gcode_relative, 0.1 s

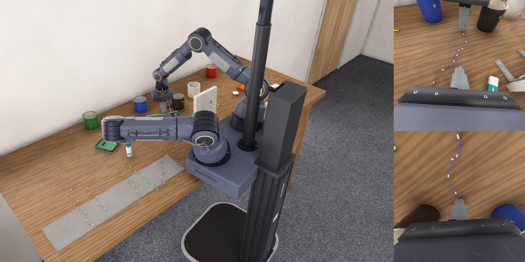R 555 -84 14, -1 1 -100, 61 79 0, 0. L 413 24 26, 58 -43 -69, -60 -80 0, 0. Base. Camera -504 991 1011, 48 -63 -61, -79 -61 1

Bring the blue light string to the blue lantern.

T1 G91 G1 X0.0 Y0.0 Z0.0 A0.0 B0.0 C0.0 S0.2
T2 G91 G1 X-1.2 Y1.5 Z0.4
